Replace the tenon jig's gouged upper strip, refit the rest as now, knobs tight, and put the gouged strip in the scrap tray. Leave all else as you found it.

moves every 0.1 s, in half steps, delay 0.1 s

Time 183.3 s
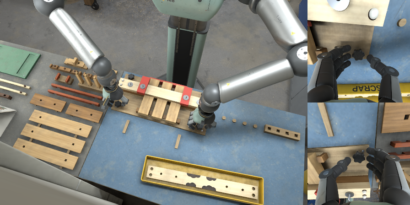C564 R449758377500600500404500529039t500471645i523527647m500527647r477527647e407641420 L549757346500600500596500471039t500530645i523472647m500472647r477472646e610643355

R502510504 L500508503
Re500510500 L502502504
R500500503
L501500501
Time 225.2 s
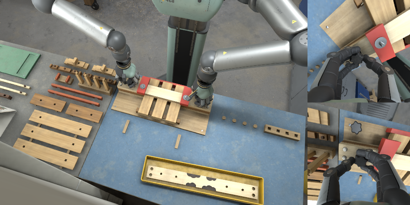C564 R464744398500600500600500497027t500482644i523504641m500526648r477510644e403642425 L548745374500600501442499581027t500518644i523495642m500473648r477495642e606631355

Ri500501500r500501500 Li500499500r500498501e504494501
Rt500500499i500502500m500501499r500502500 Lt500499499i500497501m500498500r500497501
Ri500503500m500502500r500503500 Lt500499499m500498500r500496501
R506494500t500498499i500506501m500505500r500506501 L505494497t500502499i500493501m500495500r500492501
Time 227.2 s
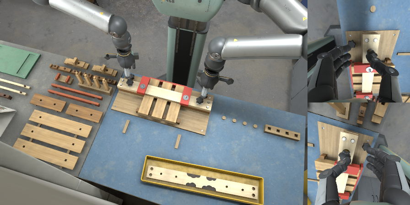C564 R465737409500600500488500599039t500471645i523528646m500527647r477527646e401636429 L555737382500600500471500404040t500530645i523473646m500472647r477472646e614631357

R501498520500416500500 L511498518500394500500e506506500
R501498520500428500500 L508498515499408501500e504504501
R501498514499448499500e491522510 L506498511499434501500e506502503
R500498508499462499500e483568522 L505498507500452500500
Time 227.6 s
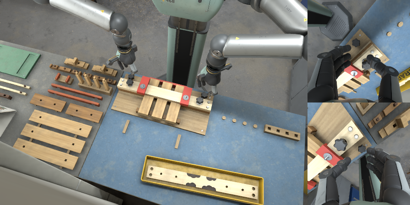C564 R465737413500600500434500575039t500471645i523528646m500527647r477527646e401636430 L557737385500600500544500410040t500530645i523473646m500472647r477472646e615632357

R499500507500470500500e484590524 L505500507500460500500
R497502506500474500500 L503498508500462500500
R499502504500484500500 L503498505500464500500e510524501
R501498501 L503498503500478500500
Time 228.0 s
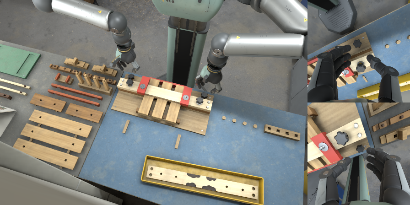C564 R465737414500600500417500556039t500471645i523528646m500527647r477527646e398649434 L558737386500600500571500430040t500530645i523473646m500472647r477472646e616632358

hold
hold
hold
hold
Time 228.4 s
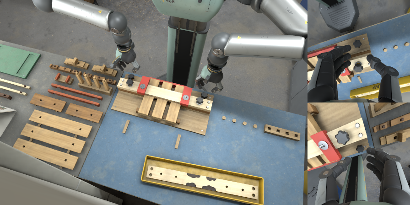C564 R465737414500600500416500554039t500471645i523528646m500527647r477527646e398649434 L558737386500600500578500437040t500530645i523473646m500472647r477472646e617635358

hold
R502506504500494500500 L502506504500492500500
R502516507500486500500e501504499 L500516506500480500500
R500530508500478500500e504504496 L500532506501468501500
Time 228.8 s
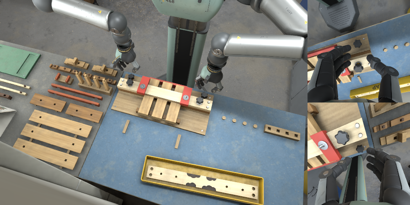C564 R465738414500600500415500553039t500471645i523528646m500527647r477527646e398649434 L558737386500600500579500439040t500530645i523473646m500472647r477472646e617635357

R499542507500472500500e503502494 L500544506499462501500
R502554507500472500500e505506488 L500554506499462501500
R500558506497478500500e506510490 L500560506500470500500
R500560506499486499500 L500562506500480500500
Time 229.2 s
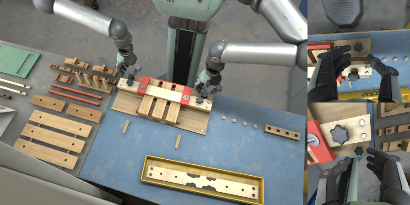C564 R465747416500600501407500536039t500471645i523528646m500527647r477527646e399650432 L558746387500600500592500462040t500530645i523473646m500472647r477472646e615643356

R502554504500492500500 L500556503499490501500
R502540504 L500540503
R501522501 L501520501
R501510501499500499500 L501510501
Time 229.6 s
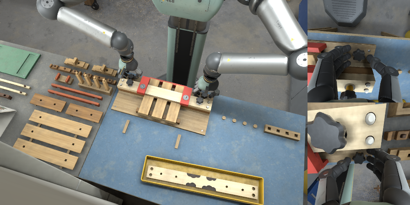C564 R465758416500600501404499529039t500471645i523528646m500527647r477527646e400656431 L558758388500600500596500471040t500530645i523473646m500472647r477472646e614652356

R500504503
L500500503
L500500503
hold
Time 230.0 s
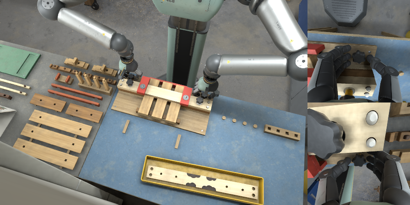C564 R465760416500600500404500529039t500471645i523528646m500527647r477527646e400657432 L558760388500600500596500471040t500530645i523473646m500472647r477472646e614653356

hold
hold
Rt500503500i500497500m500496500r500497500 Lt500497500i500503500m500504500r500503500
Rt500506500i500494500m500495500r500495500 Lt500493500i500505500m500505500r500506500
Rt500504500i500496500m500495500 Lt500495500m500505500
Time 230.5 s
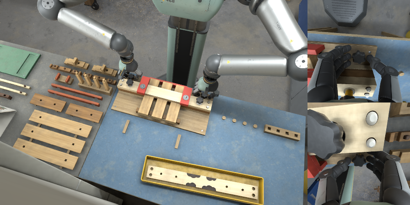C564 R465760416500600500404500529036t500472645i523526646m500526647r477526646e400657432 L558760388500600500596500471037t500529645i523474646m500474647r477474646e614653356

Rt500504500i500496500m500495500r500495500 Lt500495500i500505500m500505500
Rt500499500i500496500m500499500r500495500 Lt500500501i500505500m500502500r500504500
Lt500501500i500505500m500501500r500504501
Rt500500501i500499500m500499499r500500501 Lt500497499i500500499m500502499r500499500
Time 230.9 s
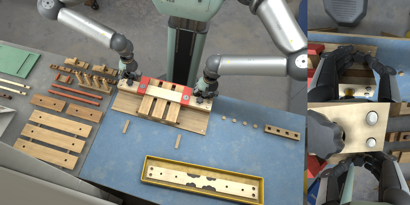C564 R465760416500600500404500529031t500474645i523521646m500523647r477520646e400657432 L558760388500600500596500471031t500525645i523480646m500477647r477479646e614653356

Rt500504499m500497499r500500499 Lt500493498i500500499m500504499r500500499
Rt500508498i500499500m500495499r500499499 Lt500490497i500501499m500505499r500501499
Rt500510497i500498499m500494499r500497499
R501498501 L501496501i500502500m500507498r500502500
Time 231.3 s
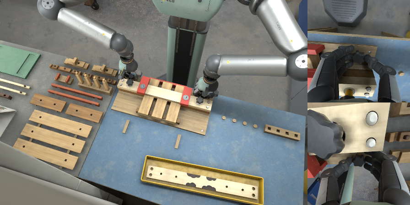C564 R465760416500600500404500529030t500476644i523520646m500523647r477519646e400657432 L558760388500600500596500471029t500523644i523481646m500476647r477480646e614653356

R501494501i500498500m500492498r500497500 L501492501i500502500m500509498r500502500
R501482501t500506499i500498500m500490498 L500484503m500510497
R500468503 L500470503
R503450503500496500500m500489497 L499450501500496500500i500501500r500501500
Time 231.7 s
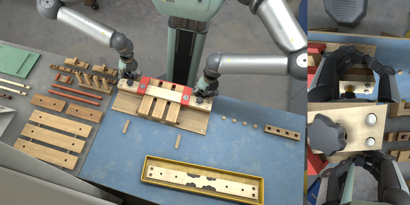C564 R465758416500600500404500529029t500478644i523518646m500524647r477516646e400656432 L558758388500600500596500471028t500522644i523483645m500475647r477482646e615652356

R507430495500490500500i500498500r500499500e502450489 L496432499500492500500
R513424488501472501500e515426468 L487424496500478500500e501472499
R525424474501450501500e528420453 L473426494500460500500e477446496
R536434463500434500500e540420450 L460436488500446500500e451420491
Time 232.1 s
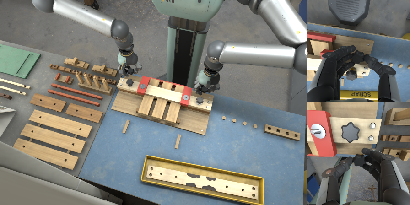C564 R467743414500600500401500514028t500478645i523516646m500524647r477515646e400645429 L555743387500600500599500483028t500522644i523483645m500476647r477483646e616645356

R540446455500422500500t500507498m500489497r500499500e544430451 L447444485500438500500e440424492
R538456451500412500500e543452455 L441456482500430500500e449450494
R539464447500408500500e540468461 L439464478500424500500e452472494
R538474445499410499500e538476464 L439472475500422500500e459486495
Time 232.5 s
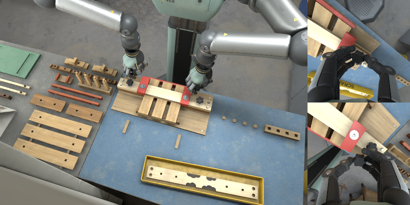C564 R475732403500600500411500454028t500478645i523516646m500523647r477515646e409631419 L544732383500600500595500531028t500522644i523483645m500476647r477483646e604630355

R534484447500414497500e536482468 L443482473500424503500e462494498
R525492460500434500500 L458492481500442503500
R513502482500470500500 L483502492500472500500
R504506498 L497506500
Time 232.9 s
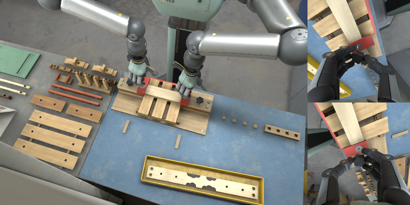C564 R481729393499600500447500415028t500478645i523516646m500523647r477515646e417626411 L533729378500600501570500571028t500522644i523483645m500476647r477483646e596628354

R502504504499500499500 L500504503
hold
R500500503
hold
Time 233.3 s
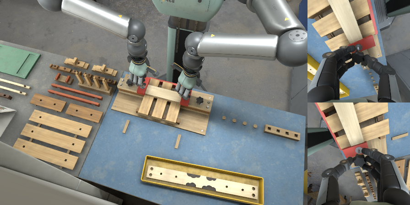C564 R481730393500600500448500415028t500478645i523516646m500523647r477515646e418627411 L533730378500600500569500572028t500522644i523483645m500476647r477483646e595629354

hold
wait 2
R500500503 L502500504
R500506503
R501506501 L500502503
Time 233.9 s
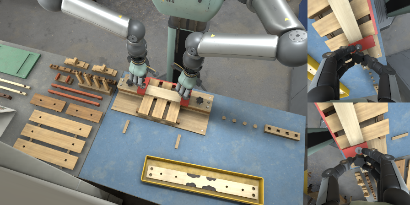C564 R481731393500600500448500415028t500478645i523516646m500523647r477515646e417627411 L533730378500600500569500572028t500522644i523483645m500476647r477483646e595629354

R501502501 L500504503t500494499m500511497
R500502503 L500508503
R500506503 L500510503
R500510503 L500510503
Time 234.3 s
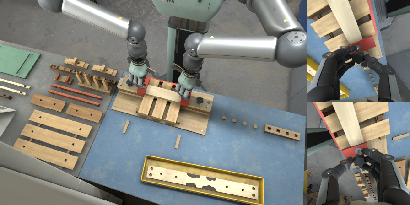C564 R481732393500600500448500415028t500478645i523516646m500523647r477514646e417628411 L533732378500600500569500572028t500522645i523483645m500476647r477483646e594630354

R501510501 L500508503
R501508501 L501508501
R501508501 L501510501
R501510501 L501510501
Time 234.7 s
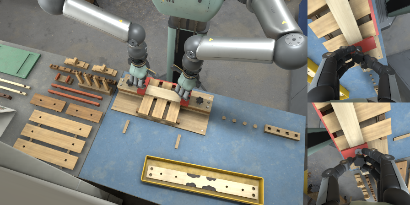C564 R481734393500600500448500415028t500478645i523516646m500523647r477515646e418630410 L533734378500600500569500572028t500522645i523483645m500476647r477483646e594632353

R500510503 L501510501
R500510503 L500510503
R501510501 L500510503
R501508501 L500508503
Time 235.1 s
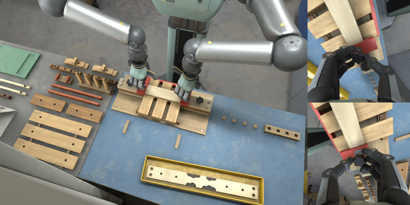C564 R481737393500600500448500415028t500478645i523516646m500523647r477515646e418632410 L533737378500600500569500572028t500522645i523483645m500476647r477483646e593634353

R500508503 L501508501
R500510503 L501510501
R501510501 L500510503
R501506501m500488497 L500506503
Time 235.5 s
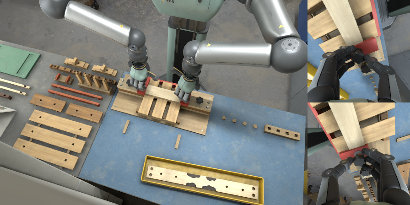C564 R481739393500600500448500415028t500478645i523516646m500523647r477515646e418633409 L533739378500600500569500572028t500522645i523483645m500476647r477483646e593635353

hold
R499500501
hold
hold
R499500501500548500500 L500500503500550500500t500492498i500501500m500512497r500502500
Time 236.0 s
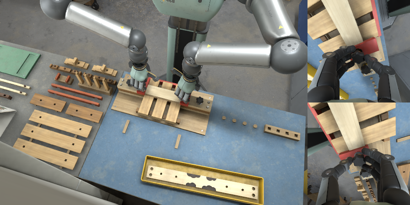C564 R482740393500600500448500415028t500477645i523516646m500522647r477514646e418634409 L533740378500600500569500572028t500522645i523483645m500476647r477483646e593636353

R499502501500596500500t500509498i500499500m500489497r500499500 L500502503500598500500e496488502
R499502501501616501500 L500500503500616500500i500502500
R500500503501616501500e497512500 L499500504501618499500e490484502
R500502503500616500500 L499500504501618499500
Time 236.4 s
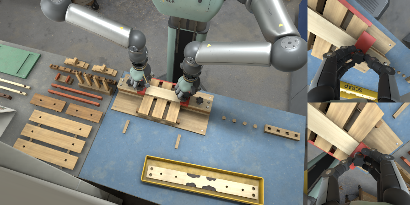C564 R482740393500600500406500466028t500477645i523515646m500522647r477514646e417637409 L533740378500600500599500512028t500522645i523485645m500476647r477485646e593634353

R499502504500618500500 L499500504501620499500
R499500504500618500500e503494497 L500500506499620499500e489484503
R500502503501618501500t500507498i500501500m500490497r500501500e511484494 L500500506499620499500
R502502504501616501500m500491497 L500500506501618499500i500499500m500510498r500499500
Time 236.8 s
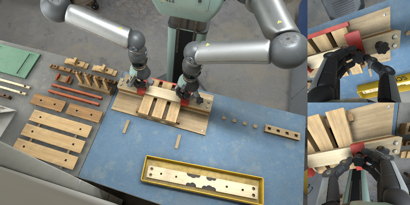C564 R481740393500600500414500550028t500477645i523515646m500522647r477514646e417638410 L533740378500600499572500430028t500523645i523485645m500477647r477485646e591630353

R502500504500618500500t500506498 L502500504501618499500t500492498e492484503
R502500504499618501500t500507498m500489497 L502500504501620499500m500509498
R502502504501616501500t500508498i500499500m500488497r500499500e503496497 L503500505500620497500
R502502504501616501500t500509498e507484495 L503502505499618499500m500509497
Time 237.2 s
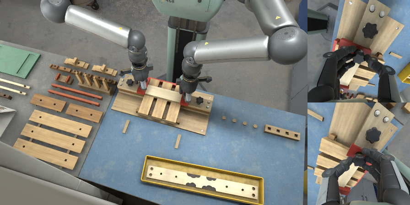C564 R481740393500600500484500599028t500477645i523516646m500523647r477514646e417639409 L533740378500600500491500400028t500523645i523485645m500477647r477484646e589626354

R503500503500616500500 L503502505500618500500
R503500503500618500500 L504500504501620499500e489482506
R503500503500618500500t500508498m500490498 L504500504500620497500
R503500503501618501500t500507498i500501500r500501500e503498497 L504500504500618497500t500491497
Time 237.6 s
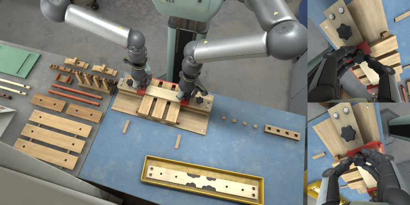C564 R481740393500600500565500576028t500477645i523515646m500523647r477514646e417638410 L533740378500600500418500443028t500523646i523485645m500477647r477484646e587623355

R504502501501618501500t500505498e508484494 L503500503501618499500
R504502501500618503500t500504499i500502500m500491498r500502500 L503502503501620499500e503504497
R504500501499616501500 L504500501500618500500t500491497i500501500m500510498r500501500
R503500500500616500500t500507498m500489497 L504500501500618500500
